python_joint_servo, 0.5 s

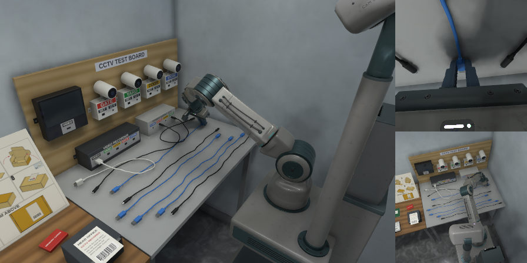R joints -8 60 -45 79 12 44 69, 635 -296 15, -3 -50 -86, 100 -7 0, 14. Torso joints 421. Base. Camera -84 785 717, 49 -71 -51, -81 -59 3
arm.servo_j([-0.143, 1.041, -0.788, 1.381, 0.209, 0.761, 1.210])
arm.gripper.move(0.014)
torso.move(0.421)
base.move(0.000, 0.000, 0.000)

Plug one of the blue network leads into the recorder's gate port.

arm.servo_j([-0.149, 0.996, -0.803, 1.365, 0.194, 0.814, 1.198])
arm.gripper.move(0.000)
